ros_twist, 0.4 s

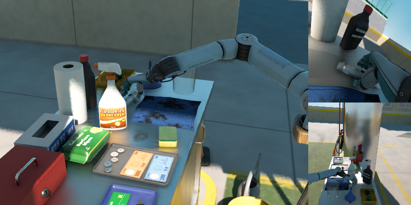R 979 -86 31, 33 9 -94, 93 -19 30, 47, tips 15 16 124, 21 78 126, 4 78 125, -12 78 122, -27 80 109. Camera 475 1255 721, 25 -86 -45, -96 -28 0

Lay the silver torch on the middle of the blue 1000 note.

twist: {linear: {x: 0.000, y: 0.000, z: -0.001}, angular: {x: 0.00, y: 0.00, z: 0.00}}
gripper: {position: 0.047}
thumb: {thumb_x: 0.000, thumb_y: 0.000, thumb_z: 0.000}
index: {index_x: 0.000, index_y: 0.000, index_z: 0.000}
middle: {middle_x: 0.000, middle_y: 0.000, middle_z: 0.000}
ring: {ring_x: 0.000, ring_y: 0.000, ring_z: 0.000}
little: {little_x: 0.000, little_y: 0.000, little_z: 0.000}
